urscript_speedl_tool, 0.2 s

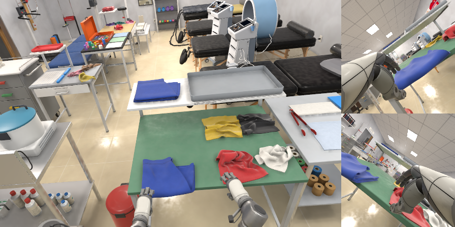R 177 943 682, -16 76 63, -18 -65 74, 62, tips 12 12 134, 25 90 136, 7 90 135, -11 90 132. L -197 976 650, 5 76 65, -5 65 -76, 61, tips 12 -13 134, 25 -90 135, 6 -90 135, -11 -91 131. Base. Camera 1028, -6 57 82, 99 10 0

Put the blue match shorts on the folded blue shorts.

speedl(in_tool([0.203, -0.018, 0.081, -0.58, 0.10, -0.08]), a=5) # right
rq_move(104) # right
set_thumb([0.000, 0.000, 0.000]) # right
set_index([0.000, 0.000, 0.000]) # right
set_middle([0.000, 0.000, 0.000]) # right
set_ring([0.000, 0.000, 0.000]) # right
speedl(in_tool([-0.048, 0.022, 0.036, 0.57, 0.18, 0.16]), a=5) # left
rq_move(105) # left
set_thumb([0.000, 0.000, 0.000]) # left
set_index([0.000, 0.000, 0.000]) # left
set_middle([0.000, 0.000, 0.000]) # left
set_ring([0.000, 0.000, 0.000]) # left
set_base([0.000, 0.000, 0.00])
